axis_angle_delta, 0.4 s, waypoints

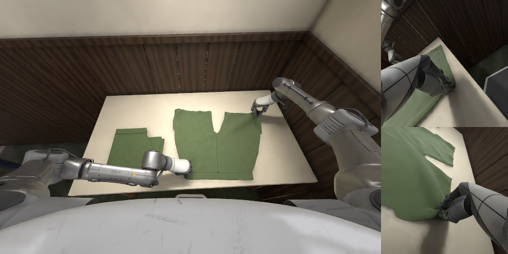R 675 -433 62, -6 -15 -99, 33 93 -17, 0, tips 18 45 134, 27 58 136, 6 58 135, -11 53 131. L 305 22 20, 1 -17 -99, -4 98 -17, 0, tips 17 -42 135, 26 -54 136, 3 -51 135, -12 -51 131. Base. Camera 125 -1 762, 54 0 -84, 1 -100 0

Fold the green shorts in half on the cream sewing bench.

right position: 0.3 -0.2 -3.4; rotation: 0.67 -0.73 -0.17 1.2; gripper: 0.0; thumb: 0.4 3.8 -2.0; index: -0.7 -2.2 -1.0; middle: 0.0 -1.1 -0.5; ring: 0.0 -0.1 0.0
left position: 0.0 0.0 0.0; rotation: -0.37 0.09 0.93 0.3; thumb: 0.5 -4.1 -2.1; index: -0.7 2.3 -1.1; middle: 0.3 1.0 -0.6; ring: 0.0 -0.1 0.0
base: 0.0 0.0 0.0
